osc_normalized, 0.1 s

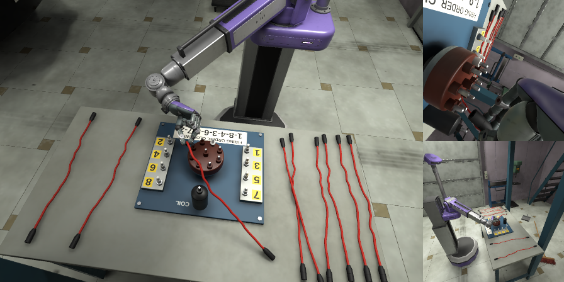R 657 -297 156, 95 16 -28, -16 99 2, 7, tips 16 28 124, 25 51 120, 6 49 124, -8 29 64, -17 31 56. Base. Camera 1114 -183 823, -57 -5 -82, -12 99 2

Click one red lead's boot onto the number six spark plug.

[0.047, -0.122, -0.043, -0.001, -0.089, -0.031, 1.00, 0.000, 0.000, 0.000, 0.000, 0.000, 0.000, 0.000, 0.000, 0.000, 0.000, 0.000, 0.000, 0.000, 0.000, 0.000, 0.000, 0.000, 0.000]
